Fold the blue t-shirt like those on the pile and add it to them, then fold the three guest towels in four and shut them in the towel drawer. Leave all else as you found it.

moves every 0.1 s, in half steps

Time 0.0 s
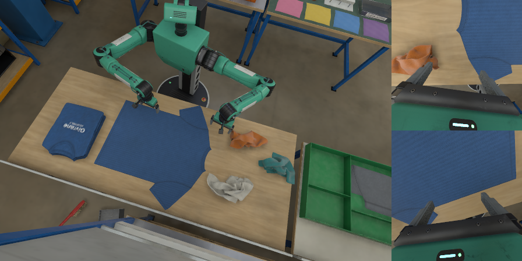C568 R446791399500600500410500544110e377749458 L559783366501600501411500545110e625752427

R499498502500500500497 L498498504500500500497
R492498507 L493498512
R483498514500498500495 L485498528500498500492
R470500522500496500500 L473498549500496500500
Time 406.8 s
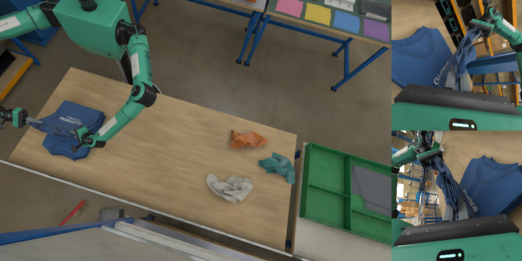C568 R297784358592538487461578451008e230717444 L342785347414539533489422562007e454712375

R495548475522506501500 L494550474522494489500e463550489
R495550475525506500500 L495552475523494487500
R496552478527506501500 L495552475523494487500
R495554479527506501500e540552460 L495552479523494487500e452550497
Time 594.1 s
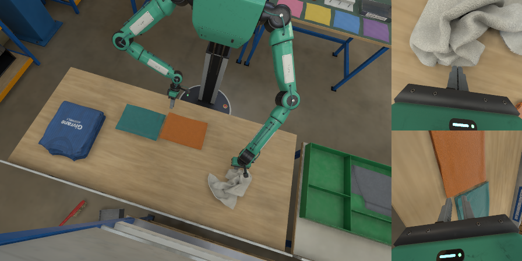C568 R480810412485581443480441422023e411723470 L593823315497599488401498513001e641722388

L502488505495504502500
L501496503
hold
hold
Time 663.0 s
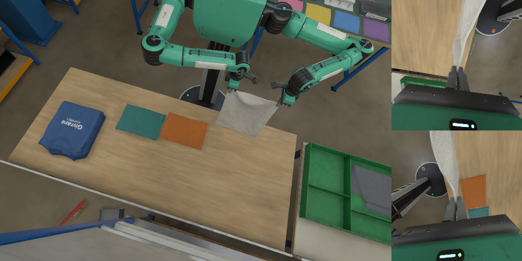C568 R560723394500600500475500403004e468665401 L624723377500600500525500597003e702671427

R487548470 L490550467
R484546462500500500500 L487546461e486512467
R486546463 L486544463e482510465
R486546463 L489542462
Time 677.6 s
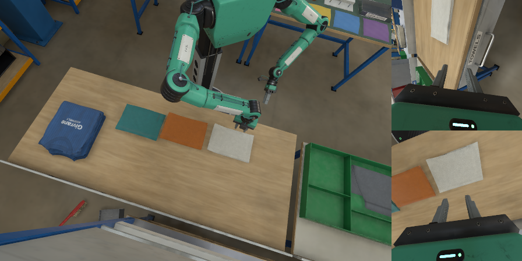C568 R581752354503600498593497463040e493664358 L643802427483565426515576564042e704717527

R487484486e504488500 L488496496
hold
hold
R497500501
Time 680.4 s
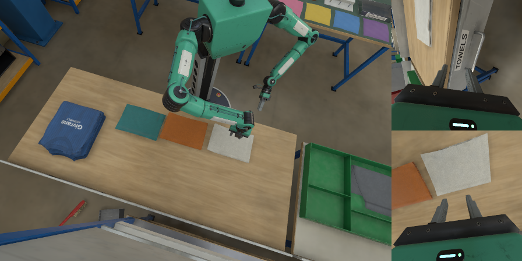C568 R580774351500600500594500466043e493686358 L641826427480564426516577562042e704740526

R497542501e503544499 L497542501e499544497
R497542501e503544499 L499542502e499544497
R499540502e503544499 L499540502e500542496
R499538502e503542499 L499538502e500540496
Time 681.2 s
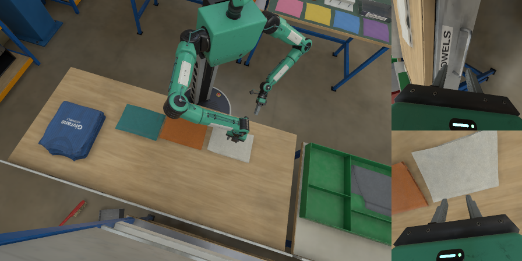C568 R579792351500600500594500466043e493703358 L641844427480564426516577562042e704758526

R499540502e503544499 L499540502e499542497
R499536502e503540499 L499536502e501540498
R499524502e500534500 L499524502e504532497
R499512502 L500512500e503520495
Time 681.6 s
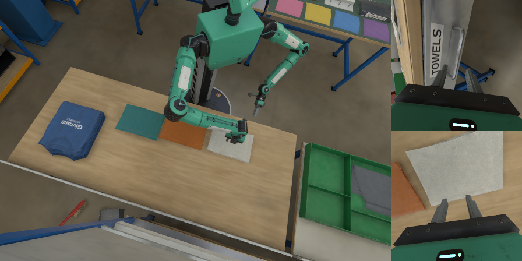C568 R579799351500600500594500466043e493712358 L641851427480564426516577562042e704766526

L500504500
R497500501
hold
hold
hold
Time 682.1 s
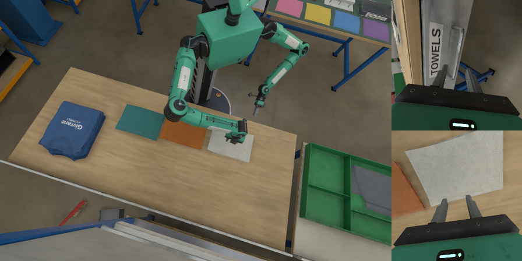C568 R579799351500600500594500466043e493713358 L641851426480564426516577562042e705767526

L496504495
L493510487500500500497
L492518477
L490524472
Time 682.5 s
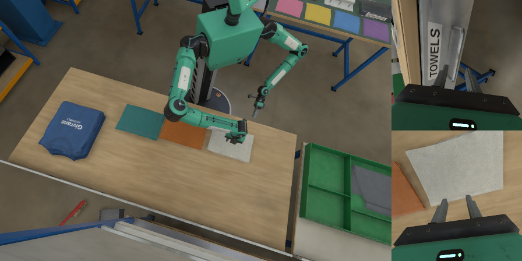C568 R579799351500600500594500466043e493713358 L640854424480564426516577562039e703769523

L489528469
L489528469500498500497
L490528467
L491526470
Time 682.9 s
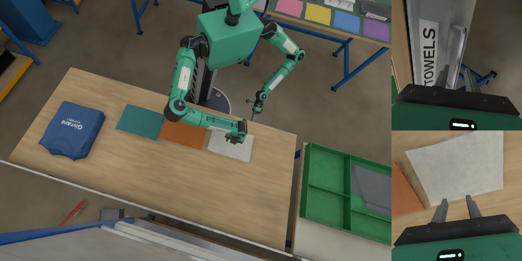C568 R579799351500600500594500466043e493713358 L638860416481564426516577562036e700776517

L493520476
L492512485
L495504493
hold
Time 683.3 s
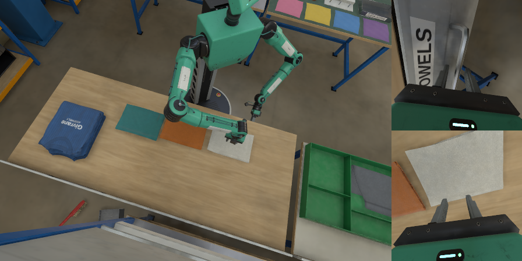C568 R579800351500600500594500466043e493713358 L637864412481564426516577562036e698779514

hold
L499500502500500500464
hold
hold
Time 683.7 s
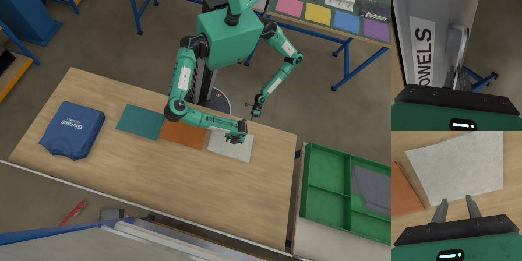C568 R579799351500600500594500466043e493713358 L637864412481564426516577562012e698779514

hold
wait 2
L502498505
L503498515
L506498526
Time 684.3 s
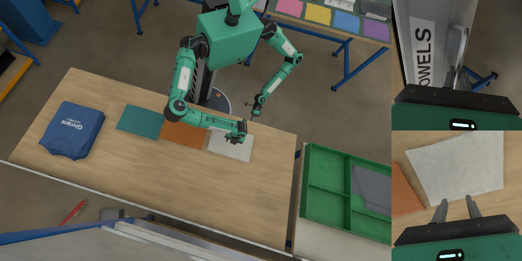C568 R579800351500600500594500466043e493713358 L637864413481564426516577562011e698779514

L510498540
L512498550
L513498552
L513498552
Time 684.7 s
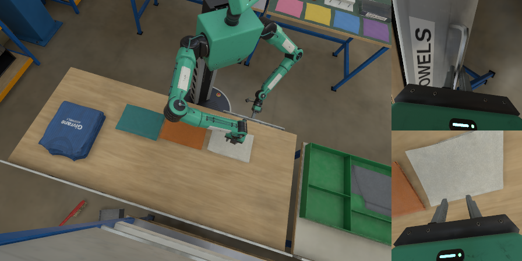C568 R579799351500600500594500466043e493713358 L640864422481564425516577562011e699777522

L513498552
L513498552
L511500551
L511500551
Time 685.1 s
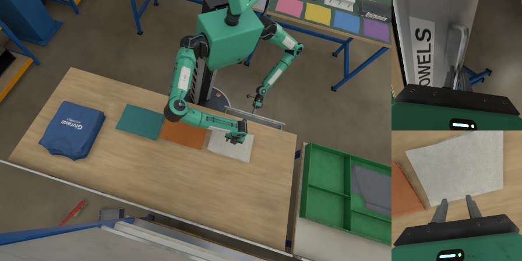C568 R579800351500600500594500466043e493713358 L642864432481564425516577562011e699774532

L513500552
L513500552
L513500552
L511500551
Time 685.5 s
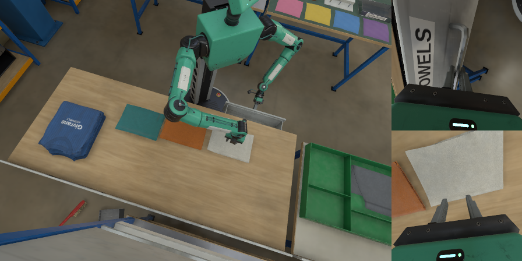C568 R579800351500600500594500466043e493713358 L645864442481564425516577562011e698770540

L511500551
L512500554
L512500554
L510500553
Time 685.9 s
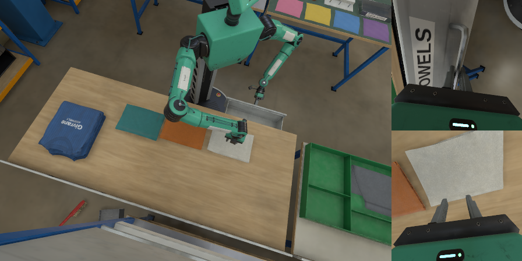C568 R579800351500600500594500466043e493713358 L648864452481564425516577562011e697766549

L511500551
L511500551
L510500549
L507500542
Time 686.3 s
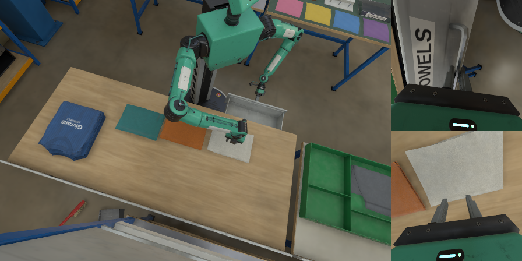C568 R579800351500600500594500466043e493713358 L650863462481564425516577562011e696762556

L504500534
L503500524
hold
hold
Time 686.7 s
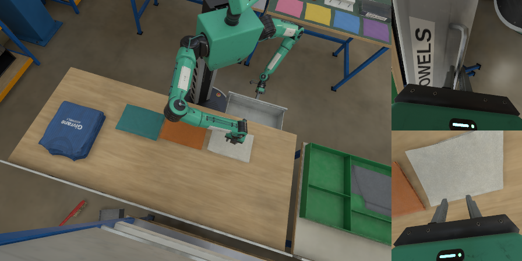C568 R579800351500600500594500466043e493713358 L651863465481564426516577562011e696760558

hold
L497500510
L500500513
L500500516
L499500518
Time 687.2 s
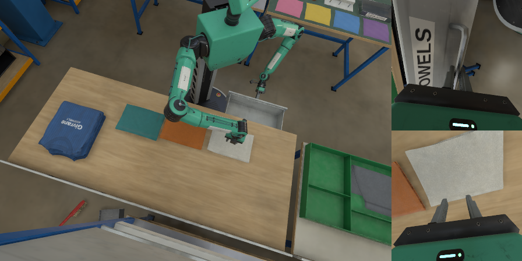C568 R579800351500600500594500466043e493713358 L651863466481564426516577562011e697759558

L501500519
L501500519
L499500518
L499500518
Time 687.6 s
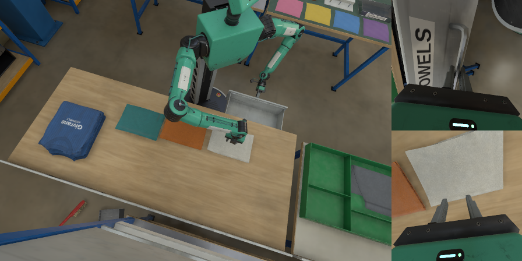C568 R579800351500600500594500466043e493713358 L652863469481564426516577562011e697758559

L499500518
L499500518
L499500518
L501500519
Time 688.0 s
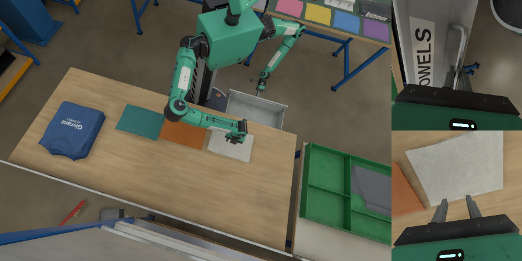C568 R579800351500600500594500466043e493713358 L653863471481564426516577562011e697756559

L501500519
L499502518
L499502518
L501502519
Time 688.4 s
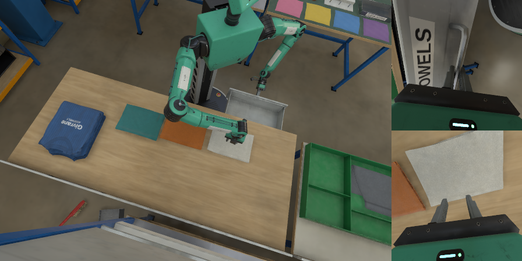C568 R579800351500600500594500466043e493713358 L653863473481564426516577562011e698755559

L499502518
L499502518
L499502518
L501502519
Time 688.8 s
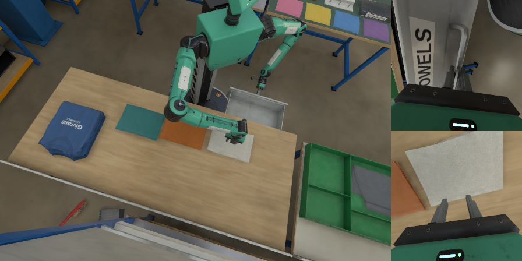C568 R579800351500600500594500466043e493713358 L654863476481564425516577562011e698753560

L501502519
L501502519
L501502519
L501502519
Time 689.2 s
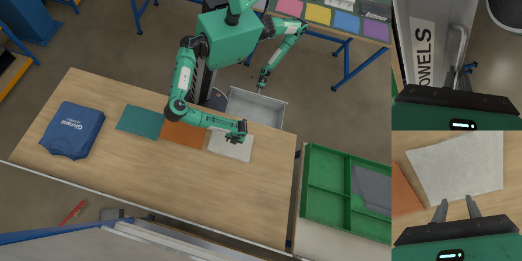C568 R579800351500600500594500466043e493713358 L655863478481564425516577562011e699752560

L499502518
L499502518
L501502519
L501502519
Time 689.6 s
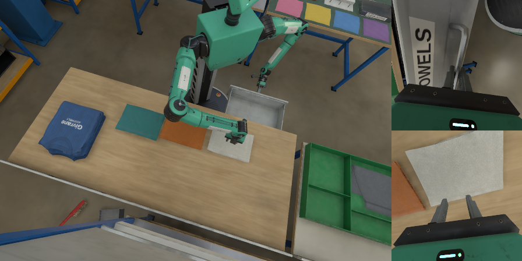C568 R579800351500600500594500466043e493713358 L655863481481564425516577562011e699751560

L499502518
L499502518
L499502518
L501502519
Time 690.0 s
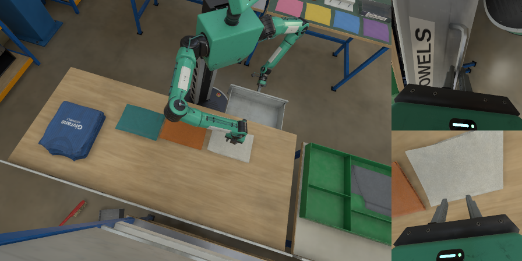C568 R579800351500600500594500466043e493713358 L656863483481564425516577562011e700750560

L501502519
L499502518
L500502516
L499502518
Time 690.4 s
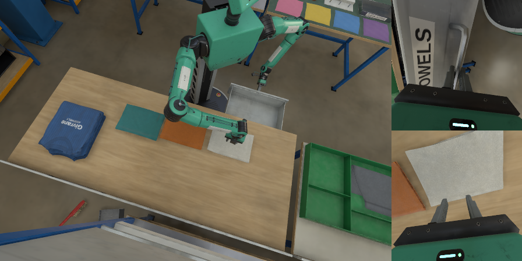C568 R579800351500600500594500466043e493713358 L656863485481564425516577562011e700748560

L501502519
L501502519
L501502519
L501502519
